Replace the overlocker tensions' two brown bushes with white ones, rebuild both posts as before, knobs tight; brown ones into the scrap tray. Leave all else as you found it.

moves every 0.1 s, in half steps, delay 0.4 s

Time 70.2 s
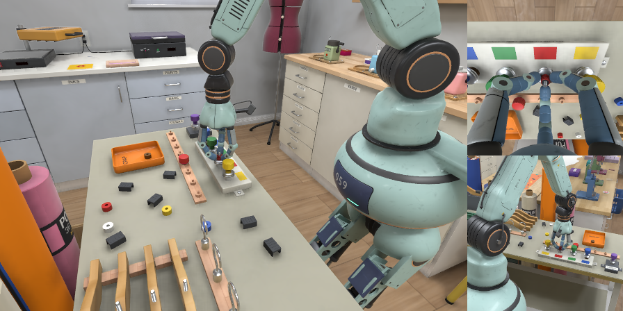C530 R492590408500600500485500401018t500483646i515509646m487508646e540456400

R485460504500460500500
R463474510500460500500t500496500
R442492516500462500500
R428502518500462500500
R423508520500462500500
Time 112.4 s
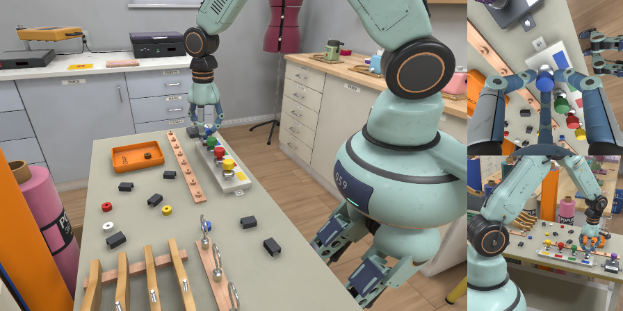C530 R480586439500600500580500440031t500476647i520512647m481512647e535461415

R500500500498604499500
R500500500498604499500
R500500500500604500500
R500500500500604500500
R500500500500604500500
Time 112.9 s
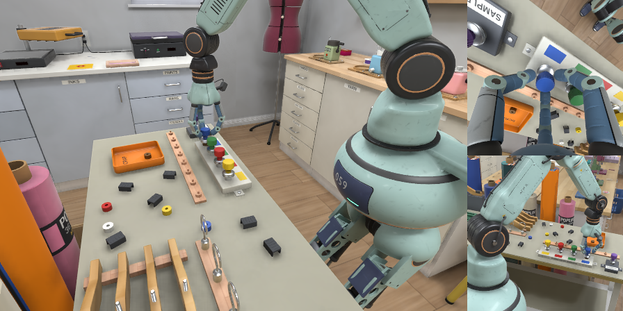C530 R480586439500600501530501405034t500475646i521512647m479513647e535461415

R500500500500604500500
R500500500498604499500
R500500500498604499500
R500500500500604500500
R500500500500606500500
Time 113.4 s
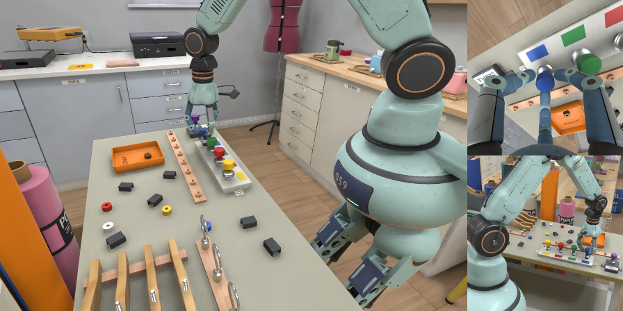C530 R480586439500600501437501422034t500475646i521513647m479513647e535461415

R500500500499604502500
R500500500499604502500
R500500500500602500500
R500500500498604499500
R500500500498606499500
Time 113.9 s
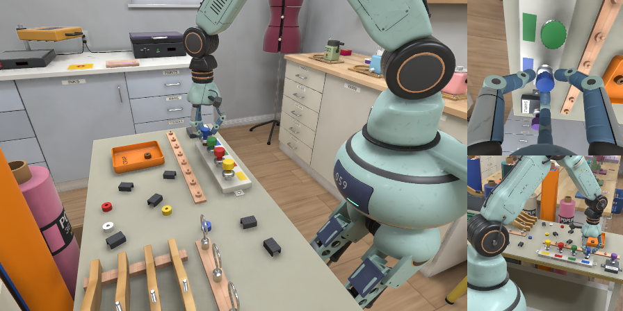C530 R480586439500600501401500511034t500475646i521513647m479513647e535461415

R500500500500604500500
R500500500500604500500
R500500500500606500500
R500500500500606500500t500505500i496497500m505497500
R500500500500604500500
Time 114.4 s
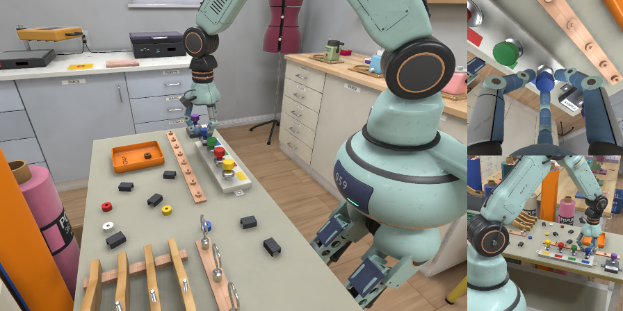C530 R480586439500600500454500589034t500475646i521513647m479513647e535461415

R500500500500596500500t500505500i495497500m505497500
R500500500500562500500t500505500i495497500m505497500
R500500500500518500500t500505500i499500499m501499499
R500500500500462500500t500503498i494498497m506496497
R500500500500416500500t500508495i487493493m513492492
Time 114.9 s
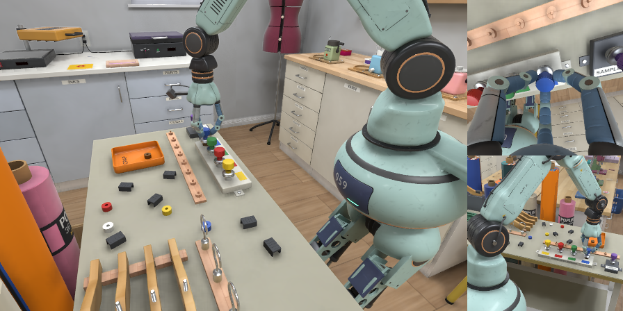C530 R480586439500600501548499588026t500479647i519510647m482510647e535461415

R500500500500396500500t500514492i481489489m520488488
R500500500500392500500i481489489m520489488
R500498500500390500500
R500498500500390500500i482490490
R500498500500390500500
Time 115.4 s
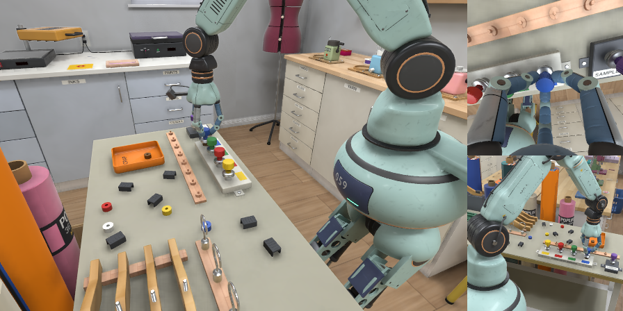C530 R480586439500600501527499596022t500481646i517509646m484509647e535461415

R502498501500392500500
R502498501500394500500
R500498500500392500500
R500498500500392500500
R500498500502392501500
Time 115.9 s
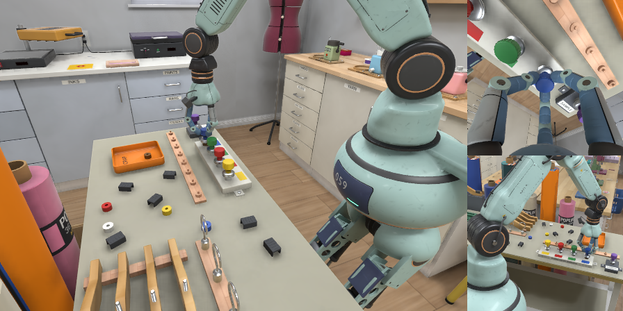C530 R480586439500600500439500579021t500482646i516508646m484509646e535461415

R499498502502392501500
R499498502500392500500
R499498502500392500500
R500498500500392500500
R500498500500392500500
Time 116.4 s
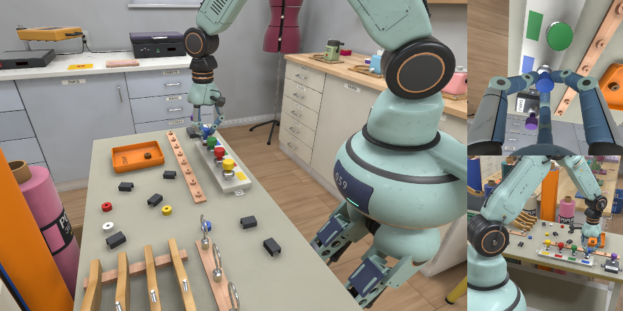C530 R480586439500600501402500479021t500482646i516508646m484509646e535461415

R500498500502398501500
R500496500502438501500
R500494500500478500500
hold
hold
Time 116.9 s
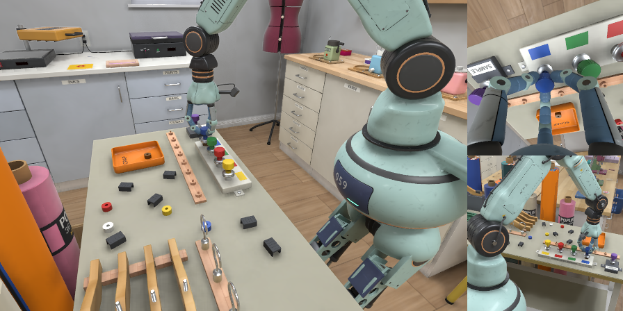C530 R480586439500600500458500409021t500482646i516508646m484509646e535461415

hold
R498488495
R493476486
R478480461i481492490
R462494434
R454512418
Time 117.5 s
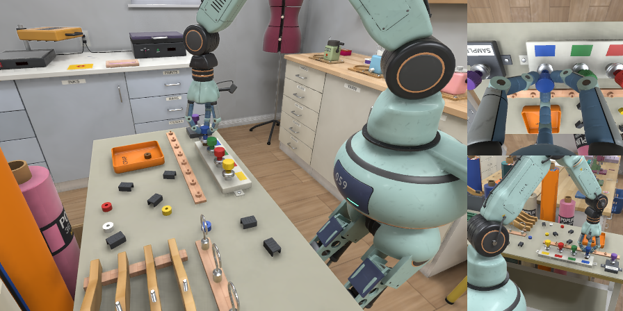C530 R480585439500600500485500401021t500482646i516508646m484509646e536461415

R455524416
R462530433
R474528451
R487516475
R495504491
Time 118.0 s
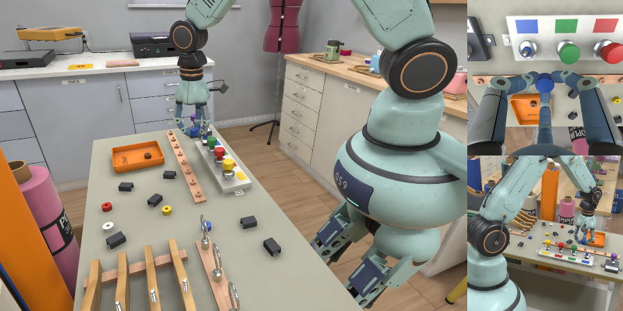C530 R474582428500600501484500401021t500482646i516509646m484509646e534461409

hold
hold
hold
R502526501
R504548502500498500500
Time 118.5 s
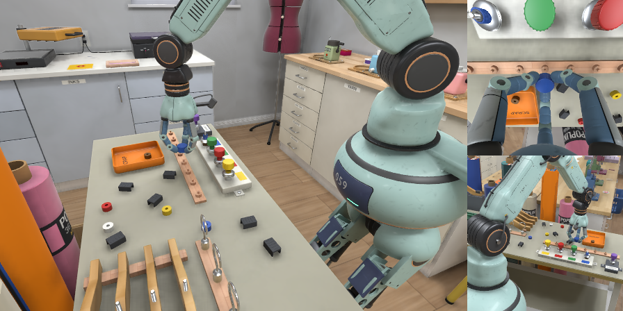C530 R466588415500600501484501401021t500482646i516509646m484509646e529466404

R502542501
R502522501
R502508501
hold
hold
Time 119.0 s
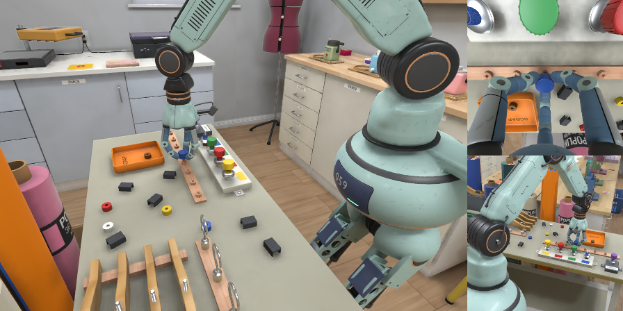C530 R467594415500600500485500401021t500482646i516509646m484509646e527468404

Ri482491490m520490489
Rt500510495i487493493m516493492
R500504500501504498500t500503499i495497498m506497498
R500506500t500499500i501501500m499500500
R500504500500502500500t500497500i502502500m497501500
Rt500496500i503502500m497502500
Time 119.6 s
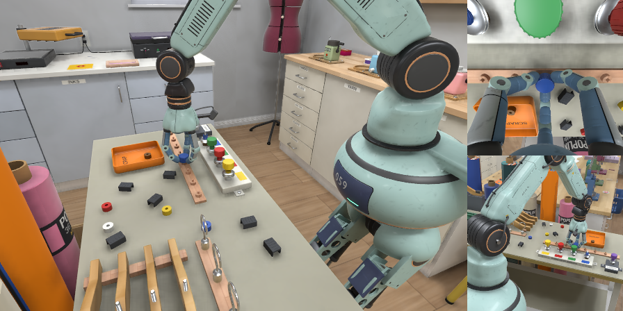C530 R467596415499600500485500401021t500482646i516509646m484510646e525470405

R500498500
R500496500i502501500m498501500
R500480500t500499500i502501500m498501500
R501462503t500499501i500500501m501499500
R509442515t500502500i496498499m505497498
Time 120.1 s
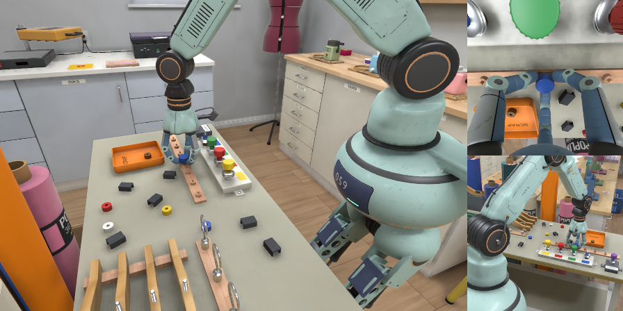C530 R467597415500600501483501401027t500479646i518510646m481511647e525471405

R517430534t500502501i498499500m502499500
R532446561t500503499i496498498m504498498
R544470582t500499500i501500500m499500500
R546490587t500499500m499500501
R541502580500498500500t500499500
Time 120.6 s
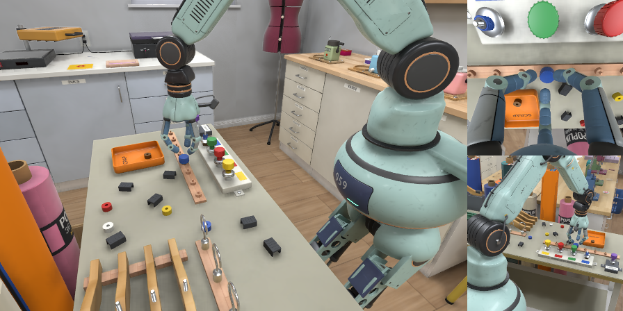C530 R468587417500600501483501401028t500478646i519511646m482511646e529466405

R527520552i501501501
R513536524t500501500
R504538506503498499500
R499530502t500504501i496498500m505497500
R500518500
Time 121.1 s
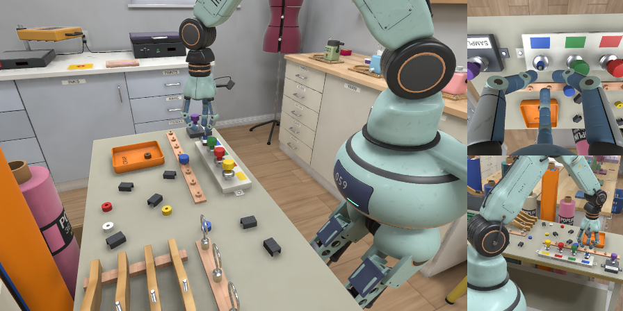C530 R478581436500600500484500401027t500478646i518510646m481511647e537459413

R500508500500500500500t500505500i496497500m505497500
Rt500506500i496497500m505497500
Rt500506500i496498500m505497500
Rt500505500i495498500m506497500
Ri495498500m502499499
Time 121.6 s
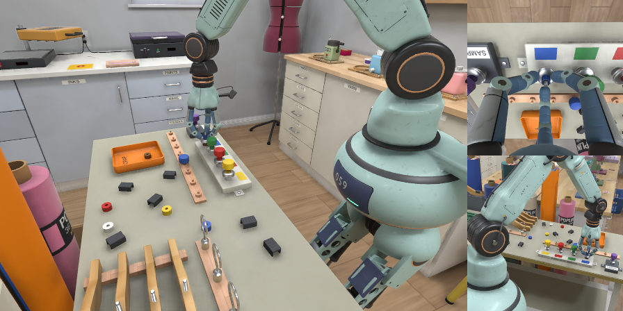C530 R480589439500600501485501401022t500481647i517510647m484509647e534463415

Rt500503498i496498498m505497497
Rt500504498i496497497m506497496
R500498500t500505497i495496496m507496496
R500486500t500506497i493496495m509495495
R500474500i492496496
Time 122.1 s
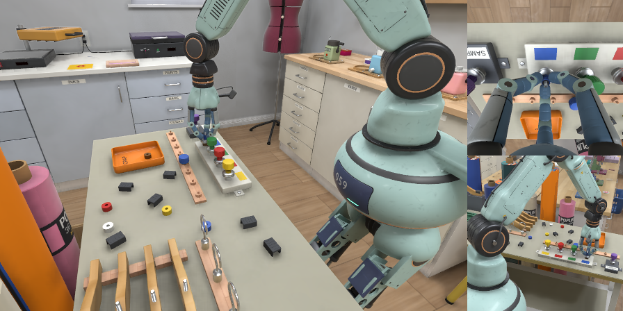C530 R480589439500600501485501401011t500487647i513507648m489506648e534463415

R496464498
R492462494
R473478481
R451496467
R436516458
